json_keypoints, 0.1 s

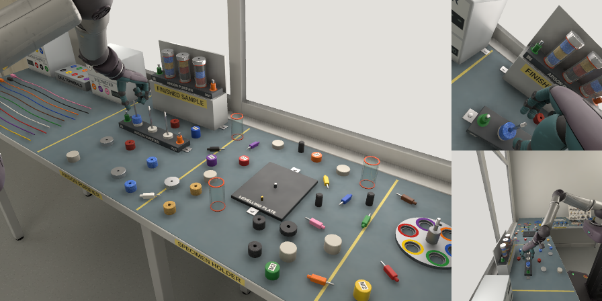R 588 288 101, 0 0 -100, 98 22 0, 38, tips 15 20 124, 24 73 126, 7 73 125, -10 41 65, -22 39 59. Base. Camera 103 -806 665, 51 66 -55, 78 -63 -4
{"arm": {"points": [588.1, 288.6, 221.0, 559.9, 281.9, 101.0, 616.6, 294.8, 101.0], "thumb": [15.0, 20.0, 124.4], "index": [24.0, 73.0, 125.5], "middle": [6.6, 73.4, 125.0], "ring": [-9.6, 41.0, 65.2], "little": [-21.8, 39.4, 58.6]}, "base": [0.0, 0.0, 0.000]}

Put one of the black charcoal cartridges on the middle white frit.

{"arm": {"points": [582.6, 245.9, 261.0, 553.6, 241.6, 141.0, 611.6, 249.4, 141.0], "thumb": [15.0, 19.6, 124.4], "index": [24.0, 73.0, 125.6], "middle": [6.6, 73.5, 125.0], "ring": [-9.6, 40.1, 65.5], "little": [-20.8, 39.5, 59.1]}, "base": [-0.1, -0.2, 0.000]}
